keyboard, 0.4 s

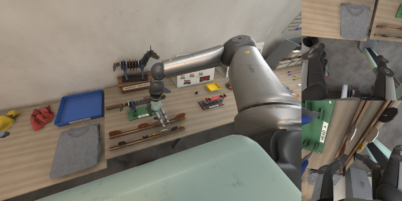R 16 588 311, -6 97 -23, 75 -11 -66, 18, tips 0 -19 145, 23 101 131, 0 17 146, -23 103 129. L -506 294 77, 0 100 0, 96 0 28, 126, tips 0 76 145, 23 -74 147, 0 -74 147, -23 -74 147. Base. Head -16 53. Camera 754, 0 80 60, 100 0 0

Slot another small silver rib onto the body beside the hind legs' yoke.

R> d68 f37 s42 k2 e23 j2 L> d1
